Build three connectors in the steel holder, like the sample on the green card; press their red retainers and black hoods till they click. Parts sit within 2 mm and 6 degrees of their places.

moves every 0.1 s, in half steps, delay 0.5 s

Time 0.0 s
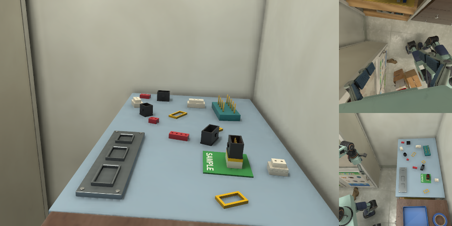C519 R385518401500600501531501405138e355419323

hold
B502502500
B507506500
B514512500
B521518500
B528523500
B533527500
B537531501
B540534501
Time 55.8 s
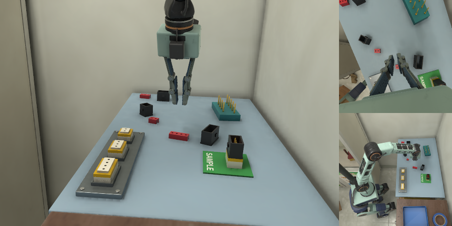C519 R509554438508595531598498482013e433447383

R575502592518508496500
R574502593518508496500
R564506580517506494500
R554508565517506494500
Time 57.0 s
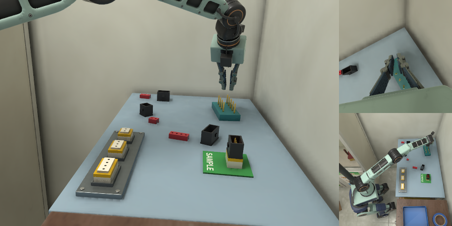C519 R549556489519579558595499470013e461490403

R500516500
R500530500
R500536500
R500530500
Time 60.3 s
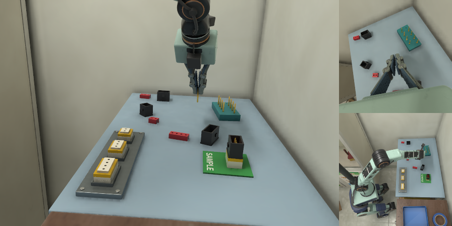C519 R518551448515578560598498479003e441450371

R423502404499492501500
R423502401499490501500
R428504405500492503500
R439510420500492503500
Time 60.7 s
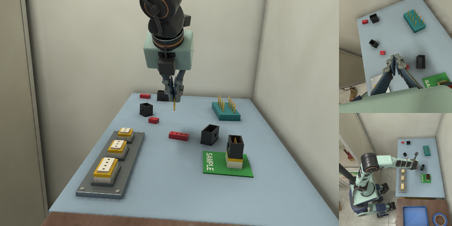C519 R501551426512578561599498483003e428441359

R452516438499492501500
R469522458499492501500
R483524475
R493516490
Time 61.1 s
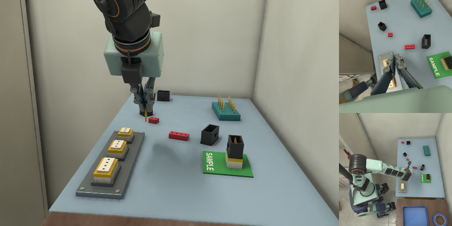C519 R485551405509579561599497489003e415436355

hold
hold
hold
R501506499500498500500
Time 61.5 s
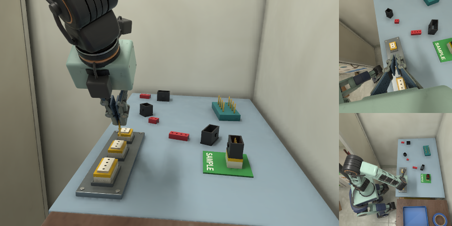C519 R474555390506579562600498494003e410435353

R500512500
R500514500
R500512500
R500514500
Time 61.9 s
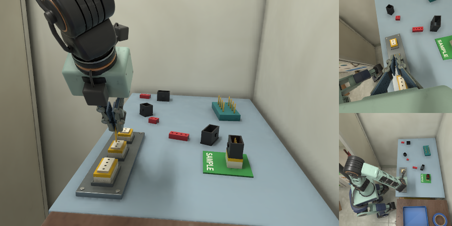C519 R473557389505579561600498494003e412435352

R500516500
R500516500
R500514500
R500510500
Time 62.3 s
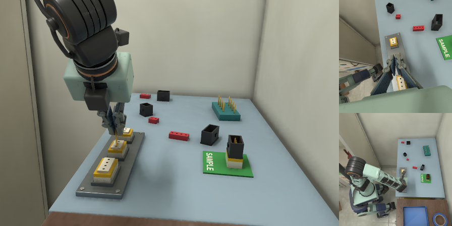C519 R473559389504579561600498496003e414436351

hold
hold
R500502500500500500510
R500502500500500500508
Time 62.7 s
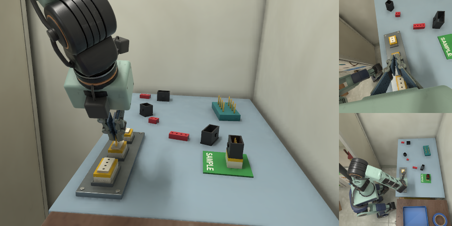C519 R473562389504579561600498495003e416437350

hold
hold
hold
hold
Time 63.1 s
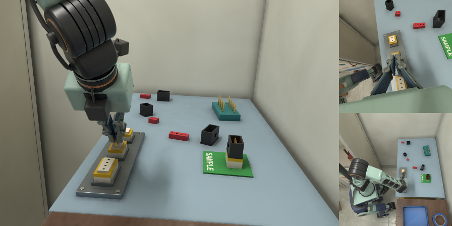C519 R473563389504579562600498495003e417437349

hold
R500472500
R506446506499502501500
R528448531496504501500
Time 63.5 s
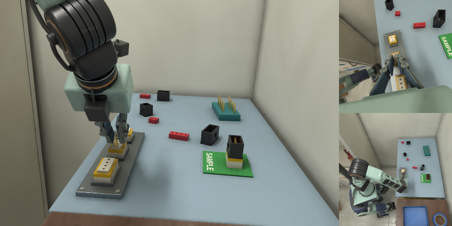C519 R473563389504579562600498495014e417438349

R555462561492506503500
R568480576490506501500
R571492579490506501500
R574498582492508503500
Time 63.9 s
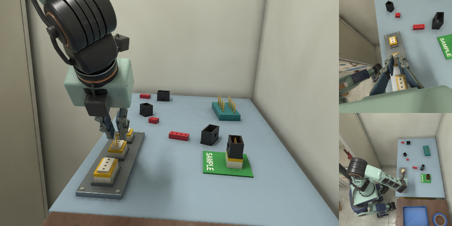C519 R473559389504579561600498495014e415437350

R575500583490508501500
R574500582492508500500
R575500580492508500500
R577502582492508500500e555532552
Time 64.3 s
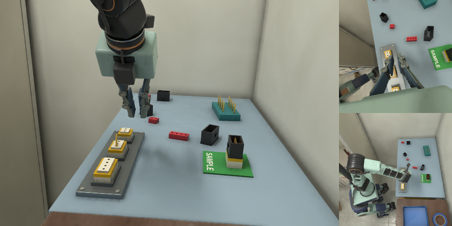C519 R484552402505583556600499491014e414436356

R574502582492508500500
R574500582492508500500
R574502579490510499500
R574502579490510499500
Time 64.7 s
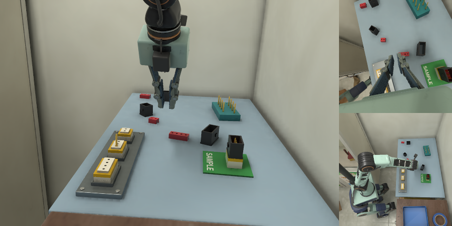C519 R500551420506587550599501486014e426440361

R575502583492508500500
R575504580492508500500
R574506579492508500500
R565510571492508500500
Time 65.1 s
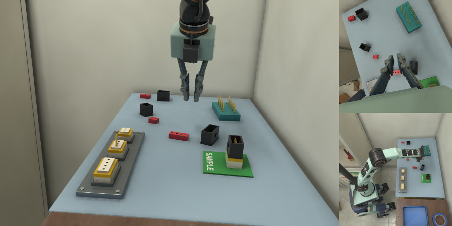C519 R516551438507590543598501481014e438448373

R555518558492506500500
R537522540493506499500
R521526524496506499500
R510514510
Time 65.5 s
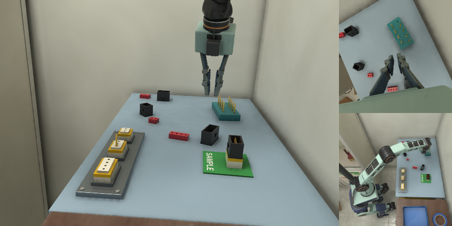C519 R532552456509593536597501475014e450462388

R506506503499500499500
hold
R500500500
hold
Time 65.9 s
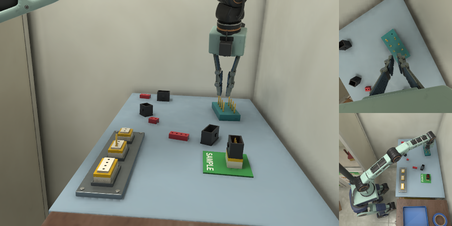C519 R542556467509595529595500470014e459484401

hold
hold
hold
hold
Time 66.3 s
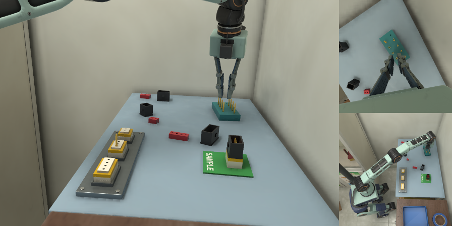C519 R543557468510595528595499469014e460488403

R501512499
R500526497
R499532499
R500526500
R501518501
R500514500
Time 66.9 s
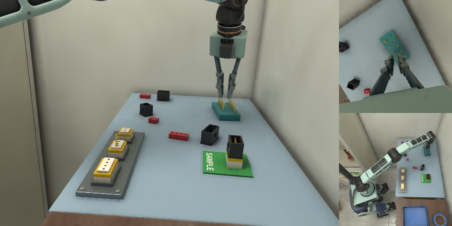C519 R543557468510595528595499469014e460488403

hold
R500502500
hold
R500500500500502500486
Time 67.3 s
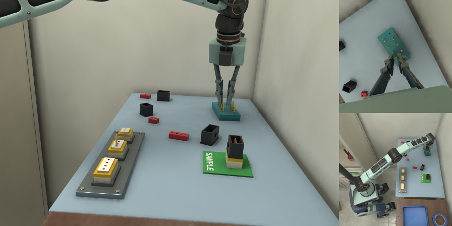C519 R543562467510595528595499469014e460488403

hold
hold
hold
hold
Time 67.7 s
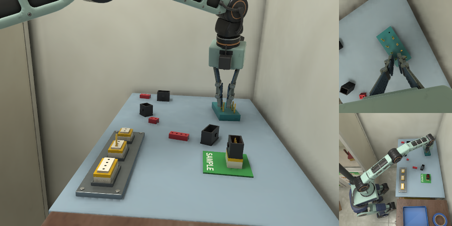C519 R543564467510595528595499469014e460489403

hold
hold
hold
R500480500500498500500
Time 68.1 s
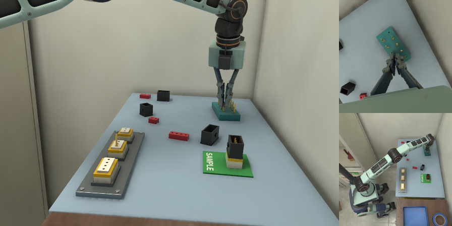C519 R543564467510595528595499468003e460488403

R496458496500496500500
R477446475500494500500
R455452449500494500500
R435464429500492500500
R422480417500492503500
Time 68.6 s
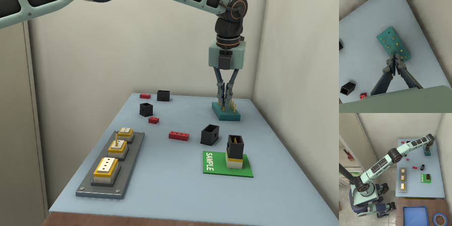C519 R543564467510595528595500469003e460488403

R414494411499492504500
R411500405497492503500
R409502407497492503500
R411502405499492504500
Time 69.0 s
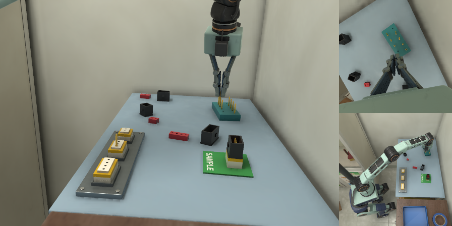C519 R536554460510595529596498473003e456476398

R411500405499490504500
R412502407499490501500
R412502407499492501500
R412502407499492504500
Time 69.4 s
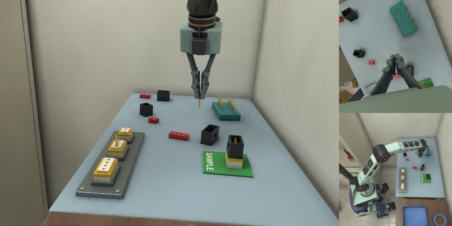C519 R518552441508595530598498478003e442454384

R413502408499492504500
R418502415497492503500
R428504425499490501500
R442508439500490503500
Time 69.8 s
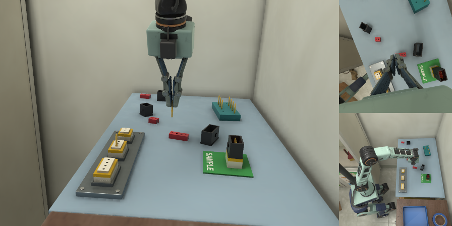C519 R499552421507595530599498485003e427441372

R459514456499494504500
R473516470497494503500
R487510484499496501500
hold
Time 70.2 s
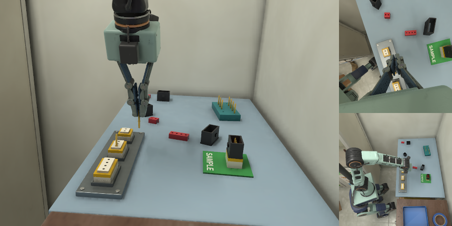C519 R481552402505595530599498490003e410435365

hold
hold
hold
R499506501
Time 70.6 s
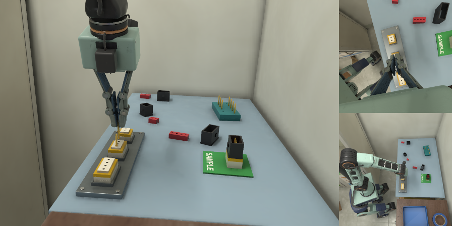C519 R473555393503596529600499495003e404433363

R500512503
R500514503
R500512500
R500514500
R500516500
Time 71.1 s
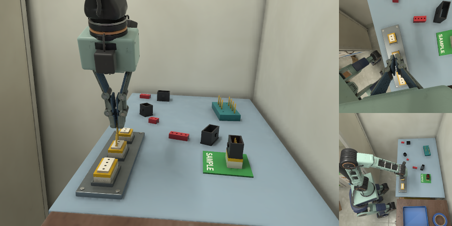C519 R473555393502596529600499495003e404433363

R500516500
R500514500
hold
R500504500
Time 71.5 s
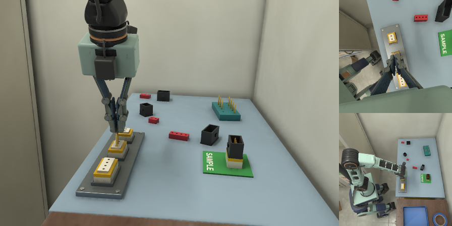C519 R473558393502596529600499495003e406433363

hold
hold
R500500500500500500510
R500500500500500500508
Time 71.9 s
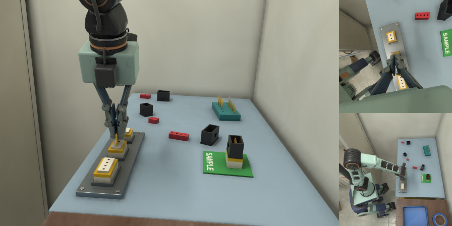C519 R473562393502596529600499495003e408434363

hold
hold
hold
hold
hold
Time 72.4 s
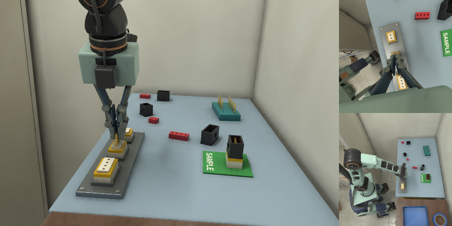C519 R473562393502596529600499495007e408434363

R500478500
R506456506
R524452530503504500500
R547464561506506500500
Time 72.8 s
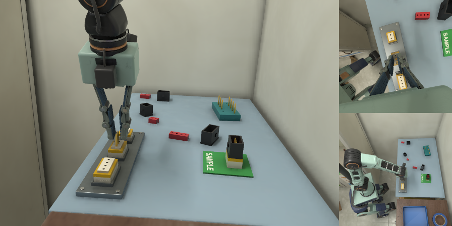C519 R473562393502596529600499495014e408434363

R562480585507508499500
R572490597507508499500
R575496603508508497500
R577500604508506497500e568526534
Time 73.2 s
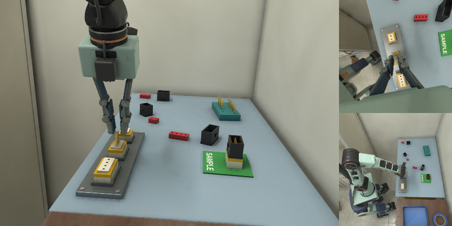C519 R473557393503596529600499495014e405433363

R575500600508508497500
R578500603508508497500
R579500602510508496500
R578500603510508496500
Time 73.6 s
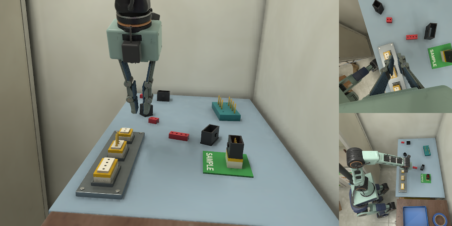C519 R486551410504594533599499490014e413436366

R577500604508508497500
R578500603508508497500
R577500602510508496500
R578500603510508496500
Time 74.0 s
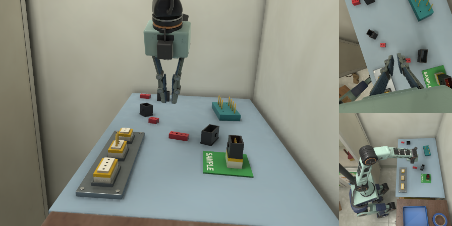C519 R502551432507592538599499485014e428442373

R575502600510508496500
R572506595510508496500
R564512583510508496500
R552518566507508496500
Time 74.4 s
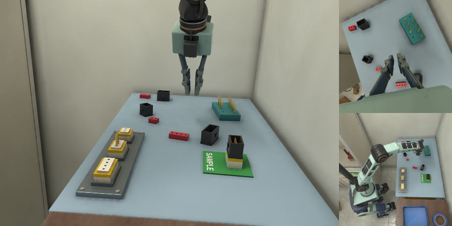C519 R518551455509590542598499480014e442453384

R534522542507508496500
R521524524507506496500
R511514508506504497500
R506504503
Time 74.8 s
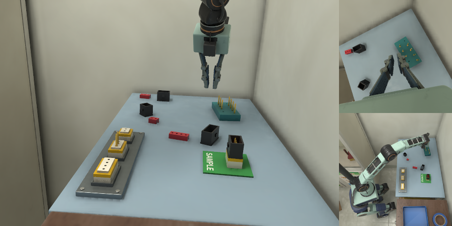C519 R534551476513587547597500474014e453470396

hold
hold
hold
hold
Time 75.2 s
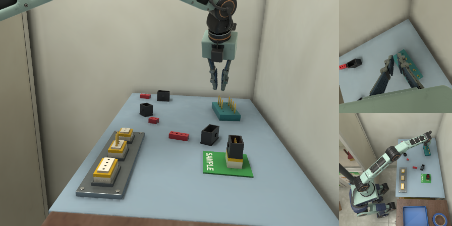C519 R541556487517585550595499470014e458483403

R499514499
R499526499
R500532500
R501526499500498500500
R500520500
